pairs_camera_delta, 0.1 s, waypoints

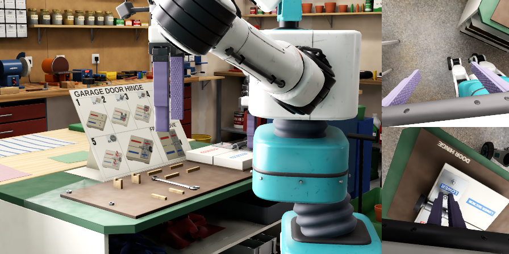R 206 58 1889, 0 99 17, -33 16 -93, 12. L -38 -15 1011, 0 99 17, 16 -16 97, 128. Base. Camera 437, 0 -99 -17

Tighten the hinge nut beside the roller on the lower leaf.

R: position x=-1 y=+0 z=+0 rotation rx=+0.1 ry=-0.4 rz=+0.1 grip=+7 | L: position x=-1 y=+0 z=+0 | base forward=+0 left=+0 turn_left=+0.0
